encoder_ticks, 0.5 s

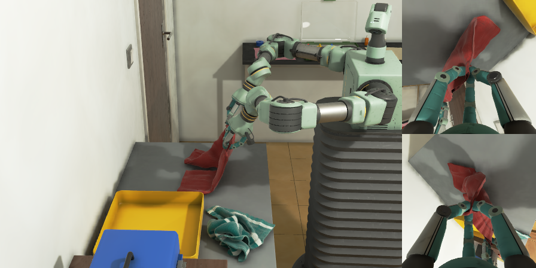R joints 92 37 -96 117 -143 84 111, 547 -105 977, 48 18 -86, -61 77 -18, 3, tips 0 -5 146, 5 7 146, -13 6 146. L joints 100 35 -105 117 -139 76 127, 547 101 977, 49 -17 -86, 51 86 11, 0, tips 0 6 147, 7 -8 148, -7 0 147. Torso joints 371. Base. Camera 447 1830 1891, 10 -89 -45, -99 -10 -2
3100,2473,956,3380,424,2999,3310,3,0,-5,146,5,7,146,-13,6,146,3180,2451,849,3379,465,2915,3488,0,0,6,147,7,-8,148,-7,0,147,371,0,0,2048

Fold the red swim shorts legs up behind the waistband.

3058,2486,915,3468,356,3010,3394,36,0,23,125,-27,-15,114,21,-12,117,3134,2457,818,3465,386,2940,3568,45,0,-24,125,-29,17,113,30,17,112,371,0,0,2048
